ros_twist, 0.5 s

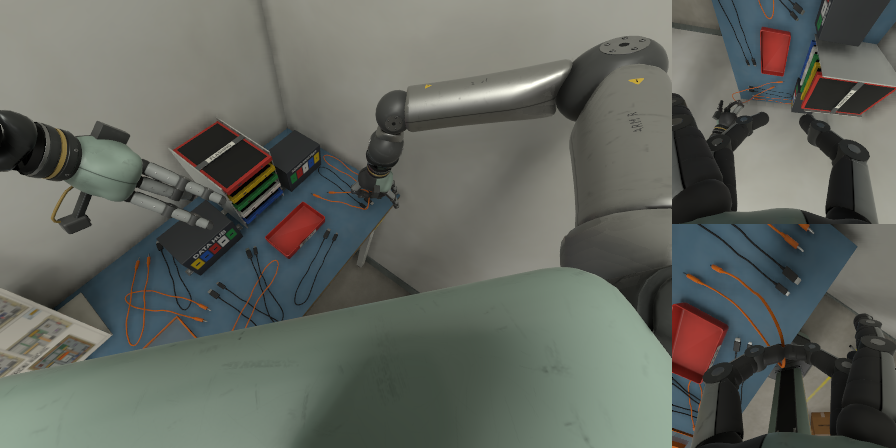R 518 -192 148, 13 0 -99, -25 -97 -3, 0, tips 0 -8 129, 23 82 144, 0 6 131, -23 83 143. L 429 210 417, 34 -35 -87, 71 70 0, 34, tips 0 27 145, 23 -102 129, 0 -25 146, -23 -102 129. Base. Camera 119 -12 755, 47 -9 -88, -19 -98 0

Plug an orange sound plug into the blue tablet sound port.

right_twist: {linear: {x: 0.002, y: 0.002, z: 0.100}, angular: {x: 0.38, y: -0.15, z: -1.44}}
right_gripper: {position: 0.000}
right_thumb: {thumb_x: 0.000, thumb_y: 0.000, thumb_z: 0.000}
right_index: {index_x: 0.000, index_y: -0.009, index_z: 0.003}
right_middle: {middle_x: 0.000, middle_y: 0.000, middle_z: 0.000}
right_ring: {ring_x: 0.000, ring_y: -0.009, ring_z: 0.003}
left_twist: {linear: {x: 0.000, y: 0.000, z: 0.000}, angular: {x: 0.00, y: 0.00, z: 0.00}}
left_gripper: {position: 0.035}
left_thumb: {thumb_x: 0.000, thumb_y: 0.000, thumb_z: 0.000}
left_index: {index_x: 0.000, index_y: 0.000, index_z: 0.000}
left_middle: {middle_x: 0.000, middle_y: 0.000, middle_z: 0.000}
left_ring: {ring_x: 0.000, ring_y: 0.000, ring_z: 0.000}
cmd_vel: {linear: {x: 0.000, y: 0.000}, angular: {z: 0.000}}
